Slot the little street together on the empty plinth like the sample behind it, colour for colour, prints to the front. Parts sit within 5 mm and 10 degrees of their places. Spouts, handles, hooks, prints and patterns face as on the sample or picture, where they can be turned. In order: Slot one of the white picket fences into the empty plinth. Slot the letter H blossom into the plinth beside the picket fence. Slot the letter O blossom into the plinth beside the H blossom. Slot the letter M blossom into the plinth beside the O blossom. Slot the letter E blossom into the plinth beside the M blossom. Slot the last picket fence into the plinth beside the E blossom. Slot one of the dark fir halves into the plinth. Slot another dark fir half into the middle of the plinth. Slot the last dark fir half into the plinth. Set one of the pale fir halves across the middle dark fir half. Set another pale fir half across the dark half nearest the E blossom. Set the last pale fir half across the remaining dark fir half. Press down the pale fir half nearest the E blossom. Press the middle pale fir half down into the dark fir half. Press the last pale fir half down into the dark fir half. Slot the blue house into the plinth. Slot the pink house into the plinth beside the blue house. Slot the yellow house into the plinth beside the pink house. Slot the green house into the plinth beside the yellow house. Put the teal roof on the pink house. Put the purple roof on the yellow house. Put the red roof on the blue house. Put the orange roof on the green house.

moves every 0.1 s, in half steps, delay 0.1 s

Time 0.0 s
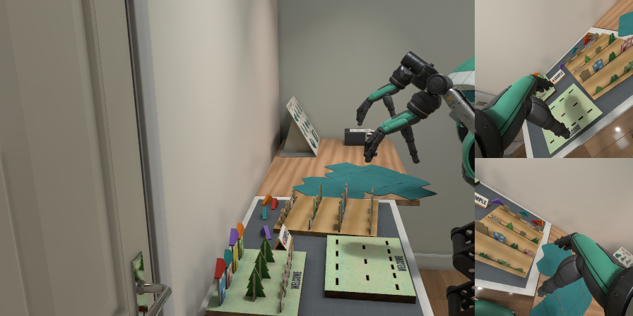C515 R615580643500600500407500537096t515488623i521606624m504606625r487607622l472604602e676549709 L599587551500600500593500463096t515512623i521394624m504394625r487393622l472396602e665598503

hold
B500502501
B501508502
B502517505
B504526507
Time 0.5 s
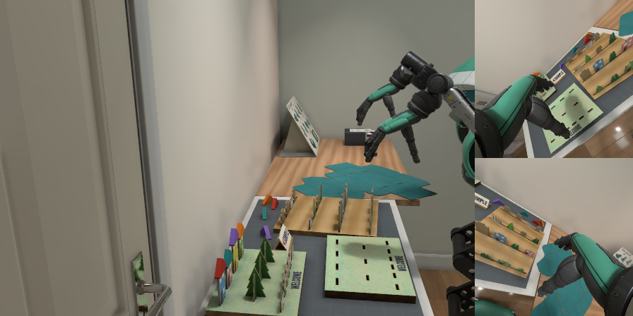C515 R615579641499600499407500537096t515488623i521606624m504606625r487607622l472604602e675549708 L599586550500600500593500464096t515512623i521394624m504394625r487393622l472396602e664598502

B504535510
B505542511
B506549513
B507554515
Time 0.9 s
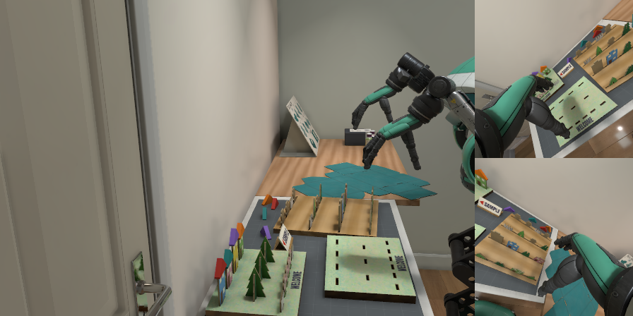C515 R606580625500600500406500534096t515488623i521606624m504606625r487607622l472604602e666549695 L593586533500600500594500466096t515512623i521394624m504394625r487393622l472396602e661598489

B507559516
B507562517
B507565518
B508566518
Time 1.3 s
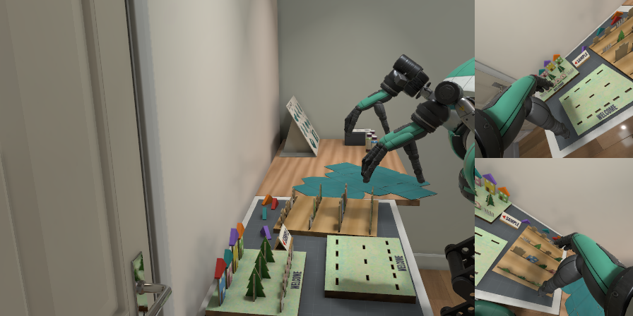C515 R595580598500600500405500530096t515488623i521606624m504606625r487607622l472604602e652549672 L586587505500600500596500471096t515512623i521394624m504394625r487393622l472396602e656598466

B508565518
B508563517
B507561517
B506557516
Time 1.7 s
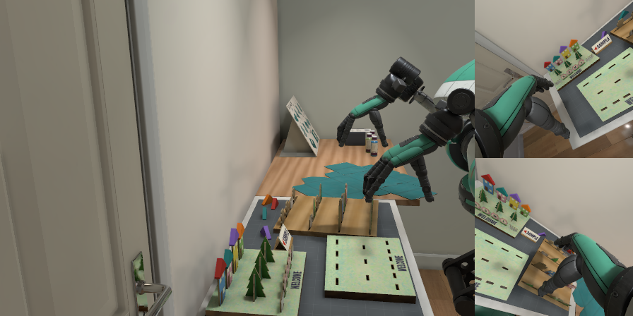C515 R583580568500600500403500525096t515488623i521606624m504606625r487607622l472604602e636549645 L579587475500600500597500476096t515512623i521394624m504394625r487393622l472396602e651598439

B506552515
B505545513
B505538510
B504531508
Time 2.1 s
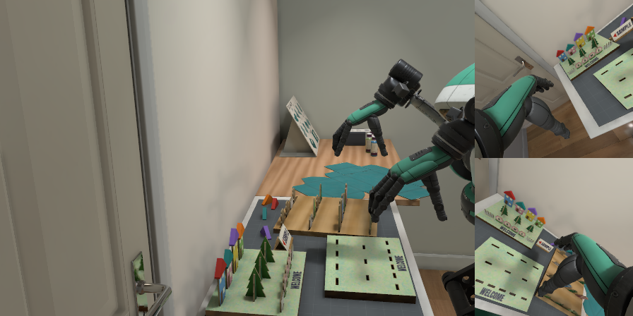C515 R576580546500600500402500521096t515488623i521606624m504606625r487607622l472604602e625549622 L575587453500600501598500479096t515512623i521394624m504394625r487393622l472396602e648598417

B503523506
B502514504
hold
R503498507 L503496507
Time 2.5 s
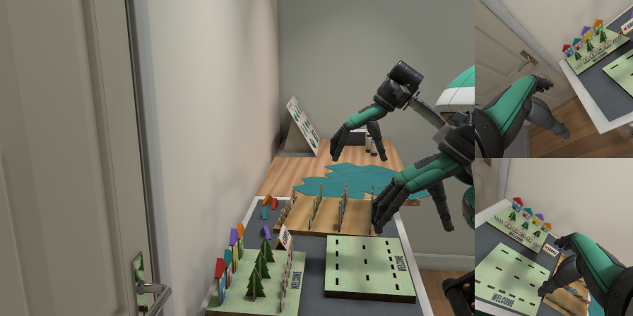C515 R573580534500600500402500520096t515488623i521606624m504606625r487607622l472604602e620549612 L573587441500600501598500481096t515512623i521394624m504394625r487393622l472396602e647598407

hold
hold
hold
hold
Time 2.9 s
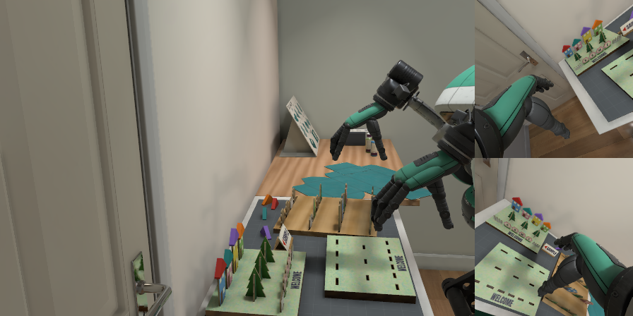C515 R573579536500600500402500520096t515488623i521606624m504606625r487607622l472604602e620549612 L574586443500600500598500481096t515512623i521394624m504394625r487393622l472396602e647598407

R502494500 L502494500
R504484503e500492498 L504484501e494494501
R504472501e502482498 L504472501500500502500e494484501
R504462499500500502500e505468497 L502462498e496470499
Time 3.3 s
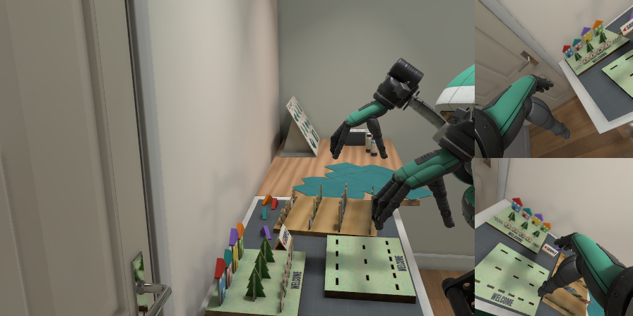C515 R573577535500600500402500520096t515488623i521606624m504606625r487607622l472604602e620548612 L574585442500600500598500481096t515512623i521394624m504394625r487393622l472396602e646598407

R504454499e509460496 L504456499e498460500
R502446498e509458494 L504446499e494452499
R500450500e509460494 L502448500e496452499
R500456502e509460496 L498454500e498454500
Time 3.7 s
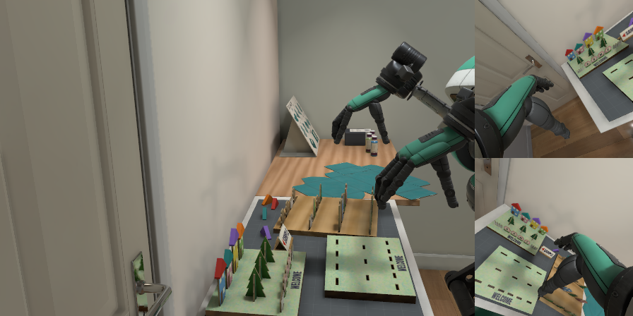C515 R574567535499600500402499520096t515488623i521606624m504606625r487607622l472604602e622541611 L575575442499600501598501481096t515512623i521394624m504394625r487393622l472396602e645590407

R500458502e509458498 L498458500e504456499
R500454500e511456496 L500454500e504452499
R500456500e509458496 L502456500e504454499
R500458500e509458496 L502456500e504454499
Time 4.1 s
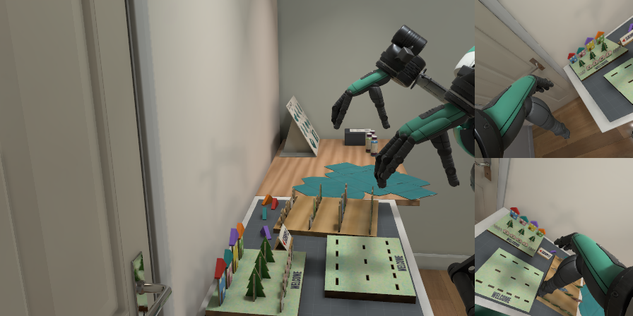C515 R574559535499600500402499520096t515488623i521606624m504606625r487607622l472604602e624532610 L574566442499600501598501481096t515512623i521394624m504394625r487393622l472396602e645580406

R500460500e509458498 L500458500e506454499
R500458500e509456496 L498456500e506452499
R500456500e509456496 L500456500e504452499
R500456500e509458496 L500456500e504454499
